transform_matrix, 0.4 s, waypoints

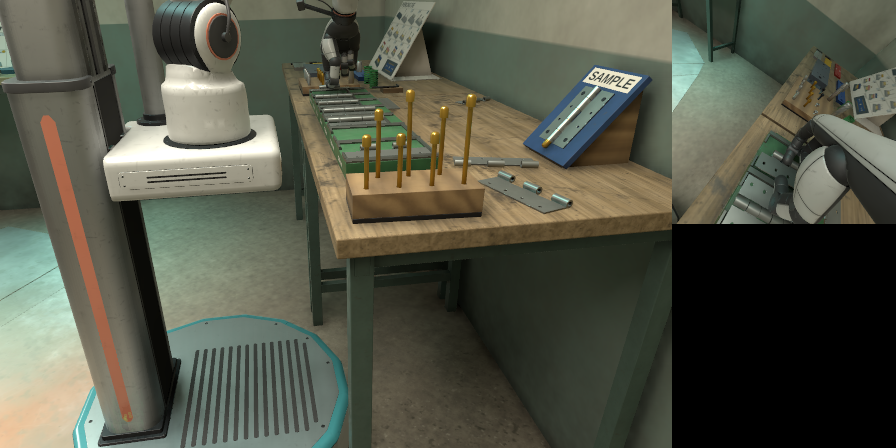R 367 472 874, -6 -16 -98, 4 99 -17, 10, tips 25 44 155, 25 87 157, 9 64 89, -14 61 79, -31 59 72. Base. Camera 165 -906 1118, 13 89 -43, 99 -16 -2
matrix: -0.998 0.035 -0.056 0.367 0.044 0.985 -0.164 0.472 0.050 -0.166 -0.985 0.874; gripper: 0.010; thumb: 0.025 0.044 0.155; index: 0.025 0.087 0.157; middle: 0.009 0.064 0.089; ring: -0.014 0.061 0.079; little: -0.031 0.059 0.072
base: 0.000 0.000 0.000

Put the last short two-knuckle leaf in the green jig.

matrix: -0.996 0.050 -0.072 0.367 0.060 0.986 -0.153 0.472 0.064 -0.156 -0.986 0.863; gripper: 0.000; thumb: 0.026 0.056 0.150; index: 0.027 0.076 0.152
